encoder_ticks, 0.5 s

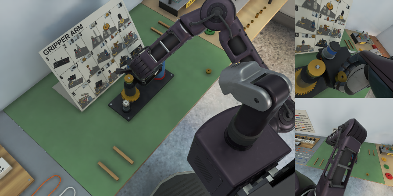R joints 123 0 -128 105 88 -74 136, 475 17 177, 0 0 -100, 79 -61 0, 20, tips 12 22 104, 20 54 105, 5 54 105, -8 36 47, -18 35 43. Torso joints 605. Base. Camera -76 314 1022, 46 -26 -85, -49 -87 0
3451,2044,592,3244,3053,1209,3597,20,12,22,104,20,54,105,5,54,105,-8,36,47,-18,35,43,605,0,0,2048

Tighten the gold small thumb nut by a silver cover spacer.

3421,2206,626,3376,2795,1353,3304,27,12,19,104,20,57,105,5,60,105,-8,35,50,-18,34,44,605,0,0,2048
